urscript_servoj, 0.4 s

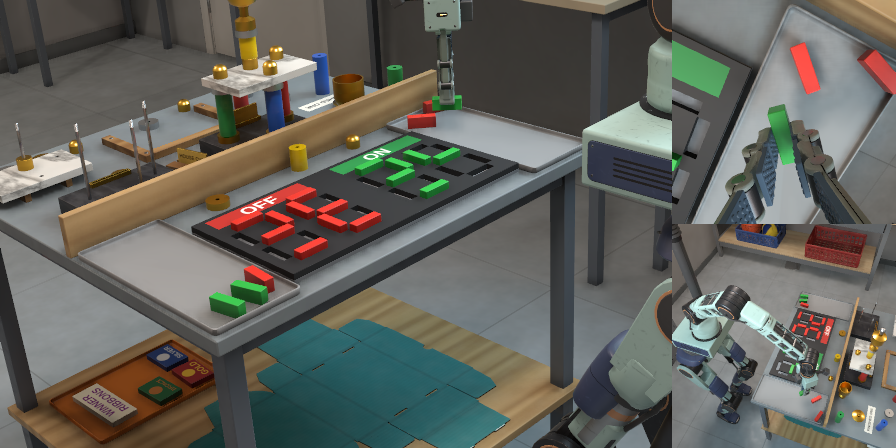R joints 22 46 18 89 -18 48 -38, 574 -100 85, 0 -1 -100, 65 -76 1, 15. Torso joints 373. Base. Camera -705 1305 750, 68 -59 -43, -68 -72 -8
servoj([0.3906, 0.7955, 0.3092, 1.5591, -0.3101, 0.8349, -0.6605])
rq_move(227)
set_torso([0.373])
set_base([0.000, 0.000, 0.0000])

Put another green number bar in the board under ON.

servoj([0.3076, 0.7203, 0.2446, 1.6897, -0.2371, 0.7625, -0.3632])
rq_move(239)
set_base([0.000, 0.000, 0.0001])
